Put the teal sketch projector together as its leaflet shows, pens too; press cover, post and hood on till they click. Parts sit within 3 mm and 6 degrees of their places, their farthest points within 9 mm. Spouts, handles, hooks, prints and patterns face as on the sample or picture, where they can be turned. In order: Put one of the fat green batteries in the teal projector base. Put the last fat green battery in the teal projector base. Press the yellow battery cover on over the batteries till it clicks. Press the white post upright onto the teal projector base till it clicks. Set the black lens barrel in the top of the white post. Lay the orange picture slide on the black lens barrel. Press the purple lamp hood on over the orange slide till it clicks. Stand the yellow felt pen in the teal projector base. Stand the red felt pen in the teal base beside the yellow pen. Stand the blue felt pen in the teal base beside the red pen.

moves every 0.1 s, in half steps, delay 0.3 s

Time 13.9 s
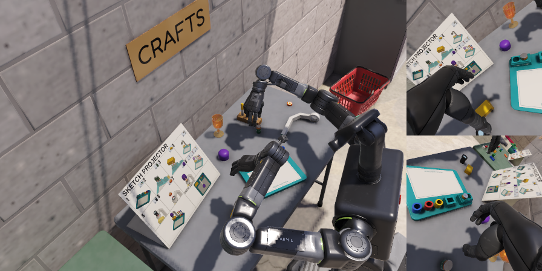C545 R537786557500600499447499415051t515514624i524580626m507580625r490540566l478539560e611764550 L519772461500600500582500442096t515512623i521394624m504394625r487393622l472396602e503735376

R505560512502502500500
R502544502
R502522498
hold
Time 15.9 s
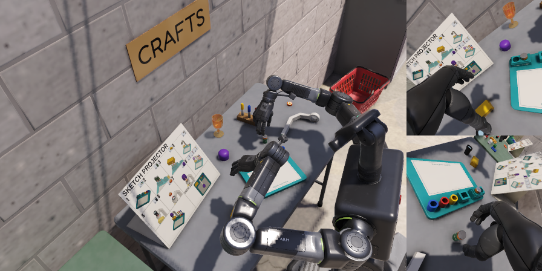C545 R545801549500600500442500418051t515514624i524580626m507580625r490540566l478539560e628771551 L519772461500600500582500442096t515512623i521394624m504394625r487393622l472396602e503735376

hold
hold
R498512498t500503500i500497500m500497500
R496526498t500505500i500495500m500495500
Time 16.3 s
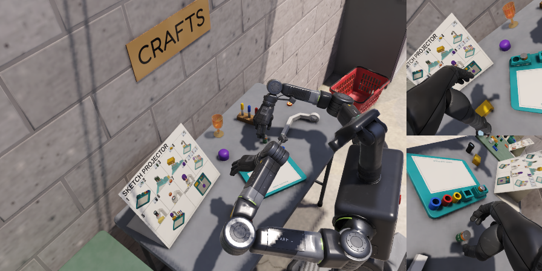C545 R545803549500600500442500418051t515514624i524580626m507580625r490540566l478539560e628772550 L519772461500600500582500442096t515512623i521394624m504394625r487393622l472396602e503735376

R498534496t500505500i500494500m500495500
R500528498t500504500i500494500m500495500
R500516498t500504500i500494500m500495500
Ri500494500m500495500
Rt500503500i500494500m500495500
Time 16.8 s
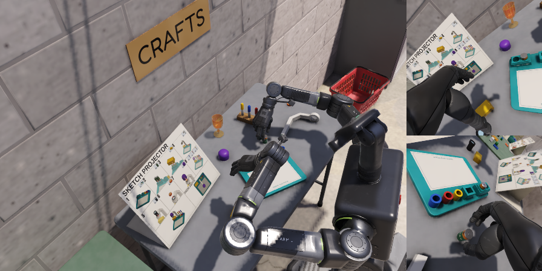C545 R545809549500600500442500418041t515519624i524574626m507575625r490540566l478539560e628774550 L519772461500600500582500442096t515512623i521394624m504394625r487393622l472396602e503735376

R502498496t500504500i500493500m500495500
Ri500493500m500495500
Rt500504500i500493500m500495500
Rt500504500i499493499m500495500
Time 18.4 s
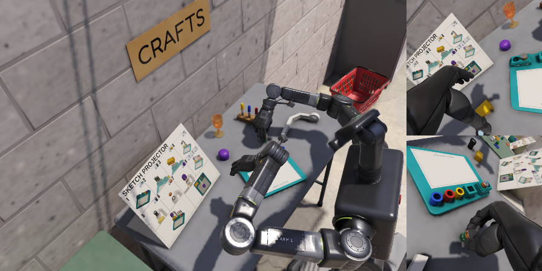C545 R545807549500600500442500418016t515527624i524557625m506558625r490540563l479539557e627773550 L519772461500600500582500442096t515512623i521394624m504394625r487393622l472396602e503735376

R447412417500472500500r500500497l500500498
R447414415500472500500
R445418413500470500500r500501498l500501498
R445422413500470500500
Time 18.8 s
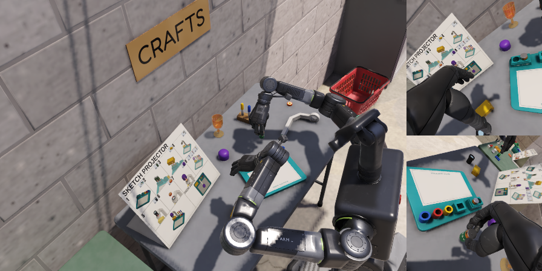C545 R537790537500600500454500411016t515527624i525557626m506558625r490540560l479540554e613768549 L519772461500600500582500442096t515512623i521394624m504394625r487393622l472396602e503735376

R447438413500470500500e414452469
R451468419500474500500r499501499l500501499e430462470
R460512436500480500500t501513497i498492497e450490473
R471556452500484500500t501512497i498493497
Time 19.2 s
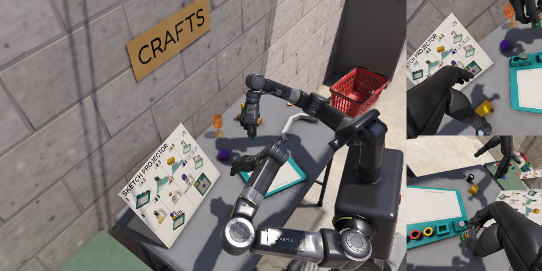C545 R526774521500600500473500404016t515527624i525557626m506558625r490541558l479541552e594761543 L519772461500600500582500442096t515512623i521394624m504394625r487393622l472396602e503735376

R482584469500490500500r500501499
R491594483500494502500
R498582492
R500560496
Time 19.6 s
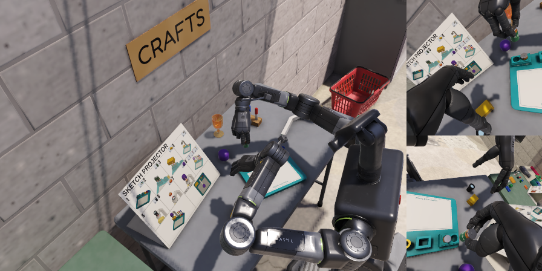C545 R518779509501600500487500401016t515527624i524557625m506558625r490542557l478541551e587763539 L519772461500600500582500442096t515512623i521394624m504394625r487393622l472396602e503735376

R502534498500500500500
R502516498
hold
hold
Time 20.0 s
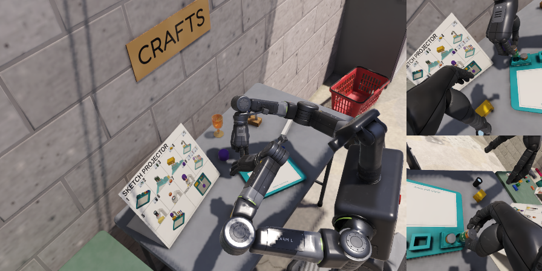C545 R517794507500600500489500401016t515527624i524557625m506558625r490542556l478541551e588770539 L519772461500600500582500442096t515512623i521394624m504394625r487393622l472396602e503735376

hold
R498500498498500500500
R498504496
R498508496498500500500
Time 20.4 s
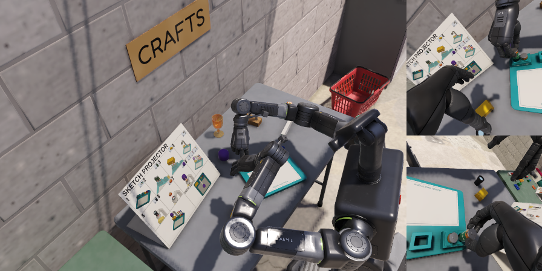C545 R517796507500600500489500401016t515527624i524557625m506558625r490542556l478541551e589771538 L519772461500600500582500442096t515512623i521394624m504394625r487393622l472396602e503735376

R500510496
R500512498
R502514498
R502514498
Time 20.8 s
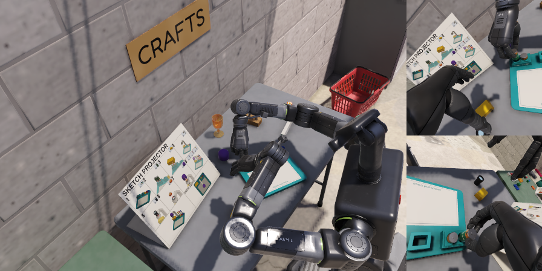C545 R517797507500600499489499401016t515527624i524557625m506558625r490542556l478541551e588772538 L519772461500600500582500442096t515512623i521394624m504394625r487393622l472396602e503735376

R502516498
R502520498
R502522498
R502522498
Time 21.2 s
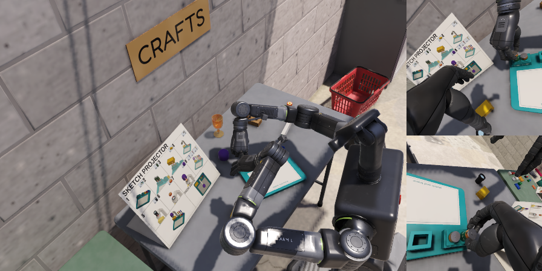C545 R517801507500600499489499401016t515527624i524557625m506558625r490542556l478541551e589773538 L519772461500600500582500442096t515512623i521394624m504394625r487393622l472396602e503735376

R500518498e502502502
hold
R502502500
hold
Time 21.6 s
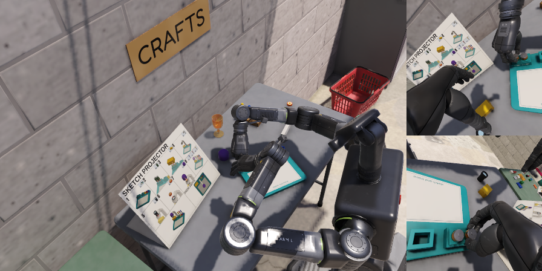C545 R517806507500600499489499401016t515527624i524557625m506558625r490542556l478541551e590775538 L519772461500600500582500442096t515512623i521394624m504394625r487393622l472396602e503735376

R502498498
hold
Rt501506499i499496499m500497499
Rt500501500i500500501m500499500
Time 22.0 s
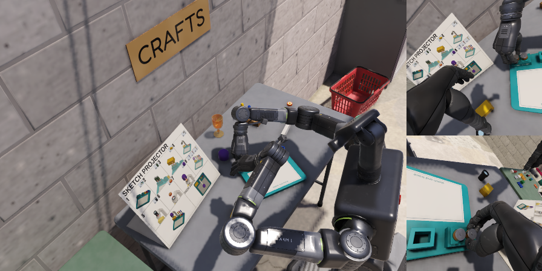C545 R517806507500600499489499401016t514527624i524557625m506558625r490542556l478541551e590775538 L519772461500600500582500442096t515512623i521394624m504394625r487393622l472396602e503735376

Rt500499500i500501500m500501500
Rt500498500i500502500m500502500
Ri500502499m500503499
Rt500498500i500503500m500503500
Rt500497500i500508500m500507500r500500503l500499501
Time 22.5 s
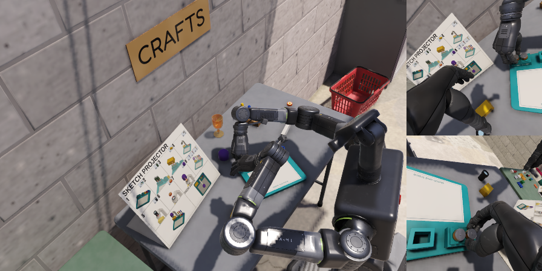C545 R517806507500600499489499401019t514525624i524558626m506559625r490542556l478541551e590775538 L519772461500600500582500442096t515512623i521394624m504394625r487393622l472396602e503735376

Rt501500500r500499504l500498505
Rt501502500m500505500r500497505
Rt501503500i499502500r500499505l500499503
Rr500500504l501500502
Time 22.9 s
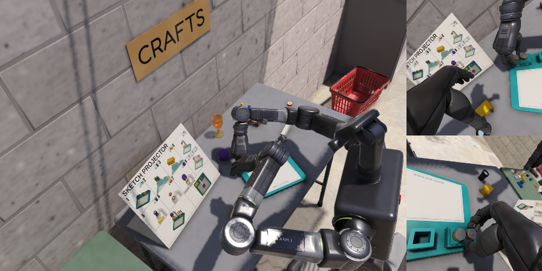C545 R517806507500600499489499401027t514522624i524564626m506564625r490542558l478541552e590775538 L519772461500600500582500442096t515512623i521394624m504394625r487393622l472396602e503735376

Rr500501503l501500502
Rt500501500r500500502
Rr500500502l500500502
hold
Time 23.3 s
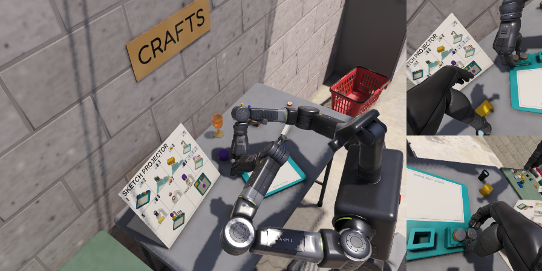C545 R517806507500600499489499401028t515525624i524568626m506568625r490541564l478539557e590775538 L519772461500600500582500442096t515512623i521394624m504394625r487393622l472396602e503735376

R500494498t500498500i500503500m500503500 L498498496500502500500
R500476498t500492500i500508500m500508500 L485490487500506500500
R502454496t500487500i500513500m500513500 L468480474500512500500
R499424490t500483500i500516500m500516500l501500501 L443464455500522500500
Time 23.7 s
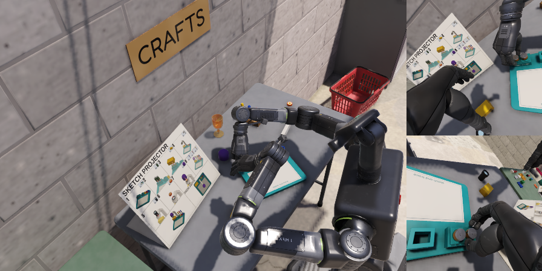C545 R517806507500600499489499401027t515526624i523568626m506568625r490541566l478539559e590775538 L519772461500600500582500442096t515512623i521394624m504394625r487393622l472396602e503735376

R499404480500502500500t500482500i500518500m500518500 L426456440500528500500
R493394456500506500500t500482500i500518500m500518500 L412448431500534500500
R488402431500510500500t500484500i500511500m500515500 L407446428500536500500
R484424405502512500500i500509500 L403442428500538500500e517508415
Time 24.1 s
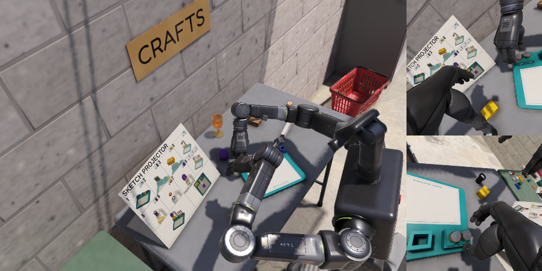C545 R517796506500600499488499401058t515511625i523583626m506583625r490541566l479539559e588770538 L511768455500600500575500434096t515512623i521394624m504394625r487393622l472396602e503736363

R481450389502514500500 L403442428500538500500
R479472379500516500500e456484467 L403442428500538502500
R478484375500516500500 L405444430500538502500
R478496375500516500500 L412448435500536502500
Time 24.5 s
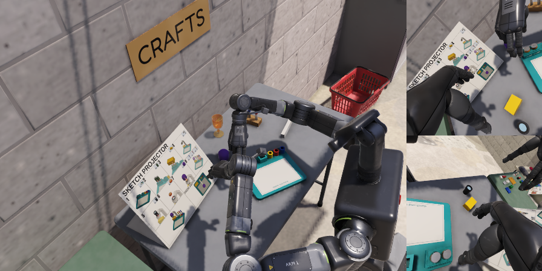C545 R514779492500600499482499402094t515492624i524600626m507601625r490541566l479539560e580764534 L493757441501600500557499418096t515512623i521394624m504394625r487393622l472396602e505738347

R481508379500516500500 L424454443500530502500
R481534393500514500500 L443464455500524502500
R487558413500512502500 L464474472500516502500
R492582436498508502500 L483484487
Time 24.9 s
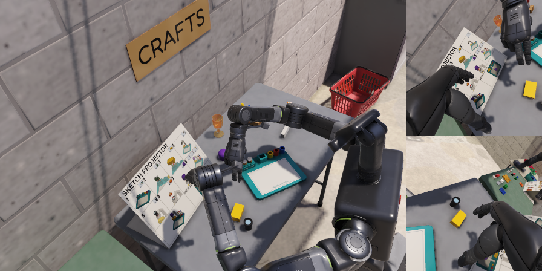C545 R509777467501600500471500404095t515492624i524602626m507601625r490541566l479539560e571762526 L474747428501600500535500406096t515512623i521394624m504394625r487393622l472396602e506738344

R495592458498506502500e501548486
R499596478 L502496502498502500500
R499588490
R502572498 L502498502500500500500
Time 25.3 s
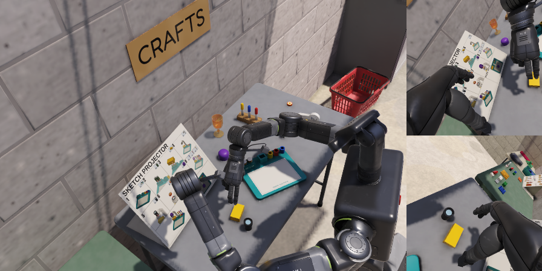C545 R506789451500600500464500407095t515492624i524602626m507601625r490541566l479539560e568770520 L467743422500600501526501403096t515512623i521394624m504394625r487393622l472396602e506737345

R502550500
R502526500 L504498500
hold
hold
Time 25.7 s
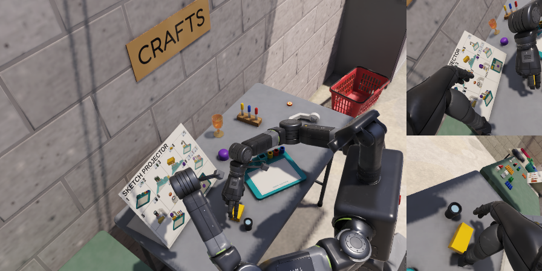C545 R505806449500600500463500407095t515492624i524602626m507601625r490541566l479539560e570778519 L467743422500600500525500403096t515512623i521394624m504394625r487393622l472396602e506737345

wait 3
R504498504 L504498504
hold
R504498504 L504498504
hold
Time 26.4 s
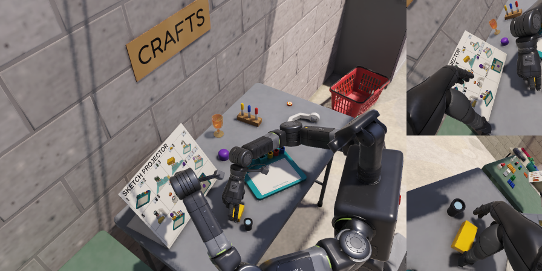C545 R505808448500600500463500407095t515492624i524602626m507601625r490541566l479539560e570779519 L467743422500600500525500403096t515512623i521394624m504394625r487393622l472396602e506737345

hold
hold
R500512500500502500500t500506500i500496500m500495500 L504496502
R498526500
R498536500i500496500m500495500
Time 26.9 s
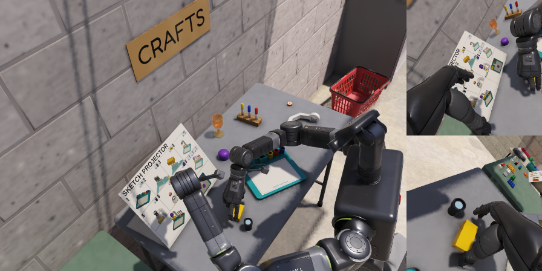C545 R506808449500600500463500407095t515492624i524602626m507601625r490541566l479539560e570779519 L467743423500600500525500403096t515512623i521394624m504394625r487393622l472396602e506737345

R498532502t500504500i500496500m500495500
R500520502t500505500i500496500m500495500
Rt500506500i500496500m500495500
Rt500505500i500497500m500495500
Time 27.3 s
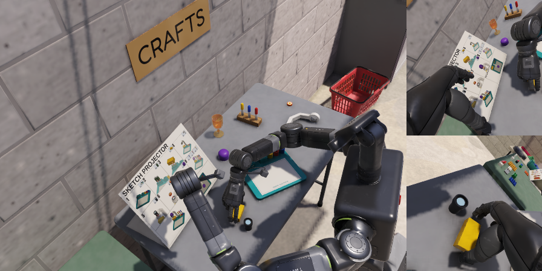C545 R505814449500600500462500407082t515498624i523596626m506595625r490541566l479539560e571782519 L467743423500600500525500403096t515512623i521394624m504394625r487393622l472396602e506737345

Rt500505500i500497500m500495500
Rt500505500i500497500m500495500
Rt500505500i500497500m500495500
Rt499500500i500497500m500499500
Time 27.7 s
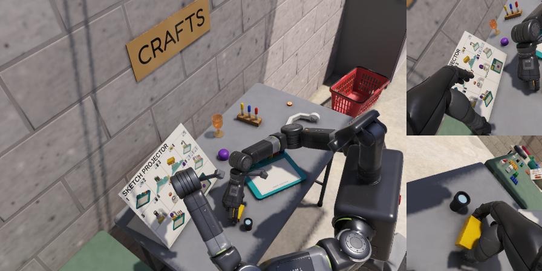C545 R505815449500600500462500407070t515505624i523591626m506589625r490541566l479539560e571782518 L467743423500600500525500403096t515512623i521394624m504394625r487393622l472396602e506737345

Rt500499500i500497500
Ri500496500
hold
Ri500497500
Rt500509500m500496499l500500499
Rt501525498i500491499m500489498r500500497l500500498
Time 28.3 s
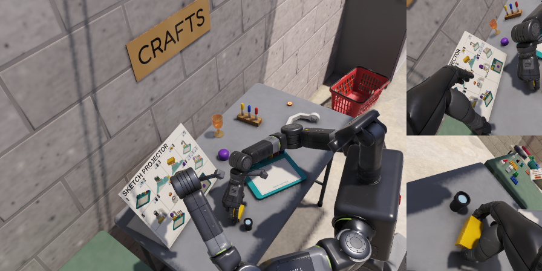C545 R505815449500600500462500407067t515505624i523586626m506587625r490541566l479539560e571782518 L467743423500600500525500403096t515512623i521394624m504394625r487393622l472396602e506737345

Rt502538494i499484499m500483497l500500497
Rt503540492i499481498m499481496r500500497
R504486500t503540491i498479498m499479496r500500497l501500497
R504466502500502500500r500500497
R507442516500506500500r500500497l501501498
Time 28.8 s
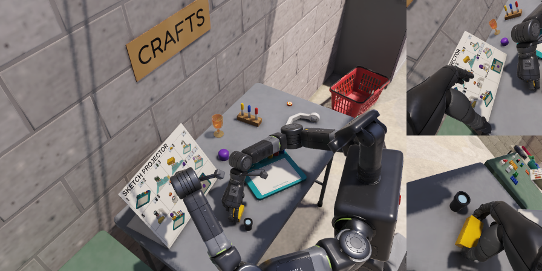C545 R505815449500600500462500407062t515509625i524586625m507586625r490541563l479539557e571782518 L467743423500600500525500403096t515512623i521394624m504394625r487393622l472396602e506737345

R513424541500514500500r500500497l500500498
R518416567500524500500e527456552
R523416587500532500500i499478497r500501497l500500498
R526420599500536500500
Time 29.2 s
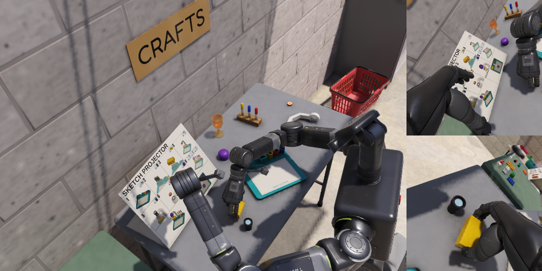C545 R506806452500600500458500409062t515509625i523586625m506586625r490540560l479540554e572778521 L467743423500600500525500403096t515512623i521394624m504394625r487393622l472396602e506737345

R528422602500538500500
R528424604500538500500r499501499l500501499
R530424604500538500500 L502498500
R530426602500538498500
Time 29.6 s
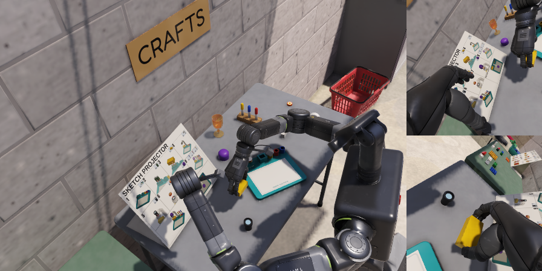C545 R510790470500600500438500421062t515509625i523585625m506585625r490541557l479540552e581770534 L467743423500600500525500403096t515512623i521394624m504394625r487393622l472396602e506737345

R528428604500538498500r500501499l500501499
R528448598500536500500
R526480593502534500500e560484530
R523522577502528500500e560502524
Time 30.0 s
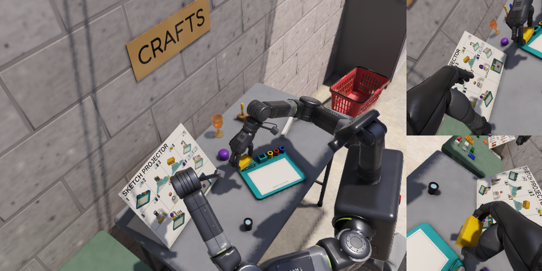C545 R516776491500600500420500440062t515509625i523585625m506585625r490542556l478541551e593763543 L467743423500600500525500403096t515512623i521394624m504394625r487393622l472396602e506737345

R516562559500520500500e555522517
R510586533500512500500
R507594518
R504580508502504500500
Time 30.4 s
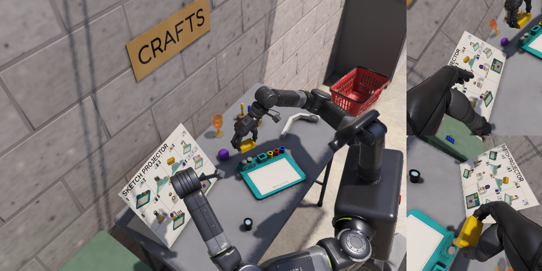C545 R520778507500600500410500457062t515509625i523585625m506585625r490543556l478542551e605763548 L467743423500600500525500403096t515512623i521394624m504394625r487393622l472396602e506737345

R502560502500502500500
R500534500
R500518498
R502506498
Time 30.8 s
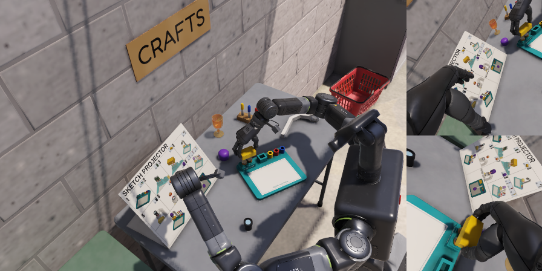C545 R521795510500600500408500460061t515509625i523585625m506585625r490543556l478542551e611769548 L467743423500600500525500403096t515512623i521394624m504394625r487393622l472396602e506737345

hold
hold
hold
hold
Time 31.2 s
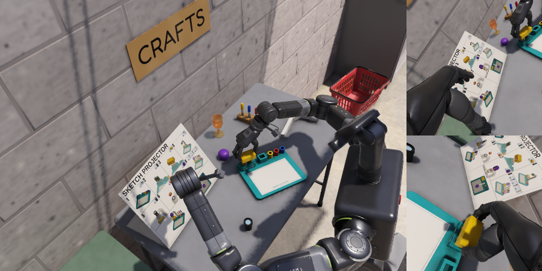C545 R520797509500600500408500460061t515509625i523585625m506585625r490543556l478542551e611771548 L467743423500600500525500403096t515512623i521394624m504394625r487393622l472396602e506737345

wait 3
R500500496502500500500
R498504496504498500500
R498510496
R500514500502500500500
R502518500
R502518500
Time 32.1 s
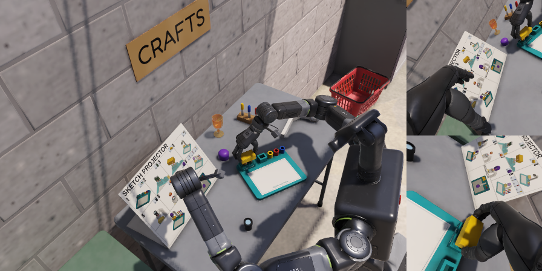C545 R520798509500600502409501460061t515509625i523585625m506585625r490543556l478542551e610771548 L467743423500600500525500403096t515512623i521394624m504394625r487393622l472396602e506737345

R502518500
R502518500
R502516500
R502514498
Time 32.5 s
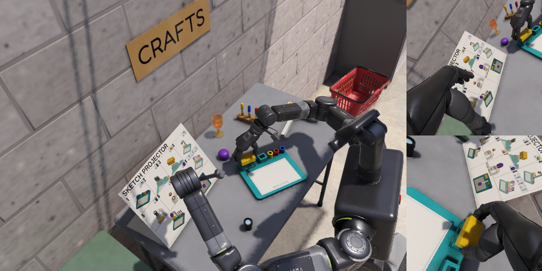C545 R520802509501600502408501460061t515509625i523585625m506585625r490543556l478542551e611773548 L467743423500600500525500403096t515512623i521394624m504394625r487393622l472396602e506737345

R502514498
R502516500
R502522500
R502528500
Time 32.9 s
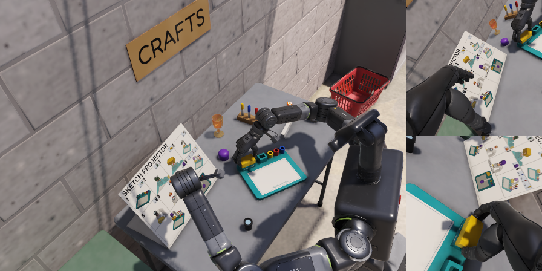C545 R520805509500600502408501460062t515508625i523585625m506585625r490543556l478542551e612774547 L467743423500600500525500403096t515512623i521394624m504394625r487393622l472396602e506737345

R502534500
R504538500t503542491i499481498
R504538500
hold
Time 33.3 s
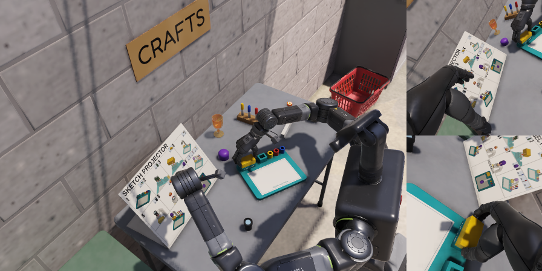C545 R520806509499600502408500460062t515507624i523584625m506584625r490543556l478542551e612774547 L467743423500600500525500403096t515512623i521394624m504394625r487393622l472396602e506737346

hold
R504524502
R504512502
R504504500
R504496500
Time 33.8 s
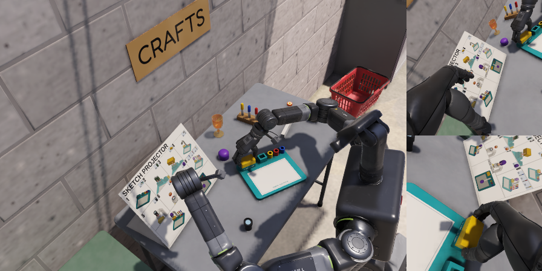C545 R520806509499600502408500460061t515507624i523584625m506584625r490543556l478542551e612774547 L468743423500600500525500403096t515512623i521394624m504394625r487393622l472396602e506737346

R504494500
R504494500
hold
hold
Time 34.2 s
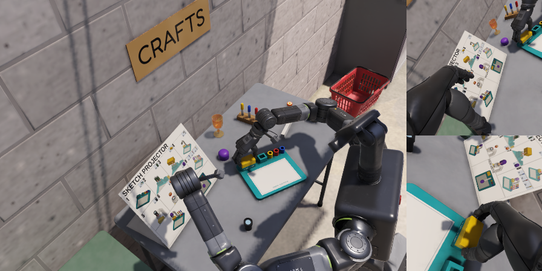C545 R520806509501600502408501460062t515508624i524584625m506584625r490543556l478542551e611774547 L467743423500600500525500403096t515512623i521394624m504394625r487393622l472396602e506737346

hold
hold
Rt501521498i499490500m500490499
Rt500499500i500499500m500499500
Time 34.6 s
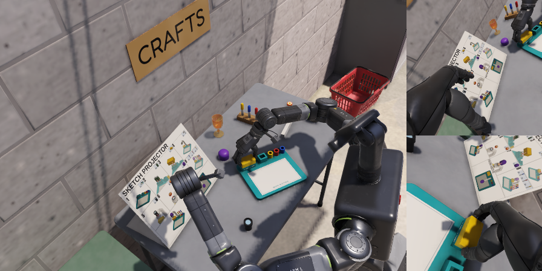C545 R520805509500600502408501460062t515508624i524585625m506585625r490543556l478542551e612774547 L467742423500600500525500403096t515512623i521394624m504394625r487393622l472396602e506737345

Ri500501500m500501500
Rt500499500i500502500m500502500
Rt500499500i500502500m500502500
Rt500499500i500503500m500502500
Rt500493500i500507500m500507500r500500503l500499503
Rt500492500i500509500m500509500r500499504
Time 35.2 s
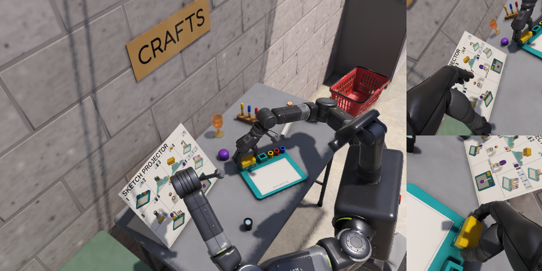C545 R520805509500600502408501460067t515505624i524587625m506587626r490543556l478542551e612774547 L467743423500600500525500403096t515512623i521394624m504394625r487393622l472396602e506737345

Rt500495500i500505500m500506500r500498507l501498506
hold
Rt500501500r500500504l500500503
Rr500500502l500500502
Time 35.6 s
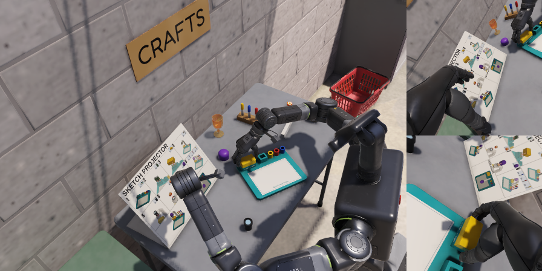C545 R520805509500600502408501460083t515497624i524595625m506595626r490541560l478540554e612774547 L467743423500600500525500403096t515512623i521394624m504394625r487393622l472396602e506737345

Rr500500502l500500502
hold
Rr500500502
R502494500t500503500i500498500m500498500
R502478500t500508500i500492500m500492500
R502458502t500512500i500488500m500488500e494478504
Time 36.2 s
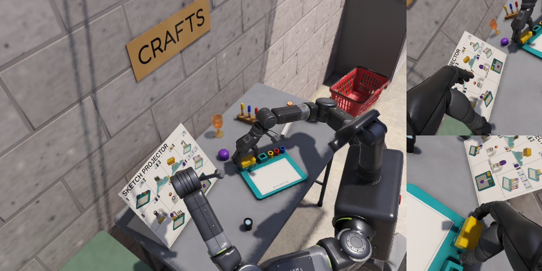C545 R520805509500600502408501460082t515498624i524595625m506595626r490541565l478540559e612774547 L467743423500600500525500403096t515512623i521394624m504394625r487393622l472396602e506737345

R515446513498506500500t500511500i500489500m500488500
R530448534496512498500t500511500i500489500m500489500
R552458559494522498500t500504500i500498500m500498499
R569468580492528496500t501516498i499492499m500492498r500500498l501500499
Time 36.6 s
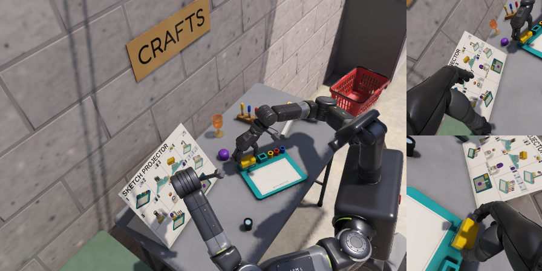C545 R521799510500600502408501461060t515509624i524584626m506584626r490541566l478540559e612770548 L467743423500600500525500403096t515512623i521394624m504394625r487393622l472396602e506737345

R582478593490534497500t500501500i500498500m500497500r500499500l501499501
R584484597488536497500t500506500i500495500m500496500r500500499l501500500
R586486597488538497500t499496501i501501501m500501501r500500501l500500501
R584488597488538495500i500501500
